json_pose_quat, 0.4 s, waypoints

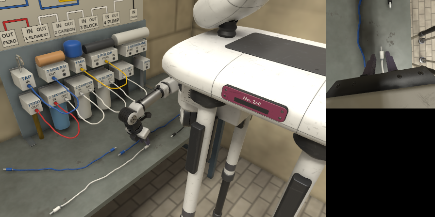R 511 -4 47, -1 -43 -90, -99 -14 7, 28. Base. Camera -154 637 855, 54 -63 -55, -74 -67 3
{"arm": {"position": [0.511, -0.004, 0.047], "rotation": [0.169, 0.741, -0.635, 0.139], "gripper": 0.028}, "base": [0.000, 0.000, 0.000]}

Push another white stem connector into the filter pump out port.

{"arm": {"position": [0.507, -0.006, 0.015], "rotation": [0.171, 0.743, -0.631, 0.144]}}
